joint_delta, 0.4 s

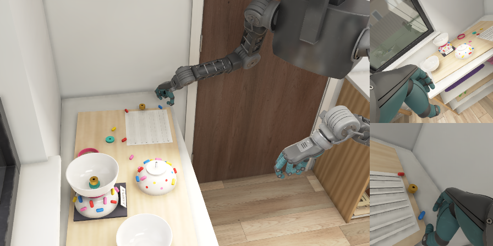R joints -28 13 26 114 -15 -84 77, 263 -558 40, 0 -2 -100, -6 -100 2, 21, tips 17 22 106, 17 72 107, 6 43 74, -10 40 66. L joints 41 42 -29 106 61 -81 -3, 565 204 314, 0 0 -100, -77 64 0, 40, tips 15 -19 125, 23 -74 125, 6 -74 125, -10 -40 66. Torso joints 458. Base. Camera 1455 454 1183, -62 -46 -63, -62 78 4

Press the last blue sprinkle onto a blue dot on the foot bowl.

R517508497469502515498501t500499501m500500500r500500500 L501499500499500500500499t500500499i500500500m500500500r500500500 B500500500
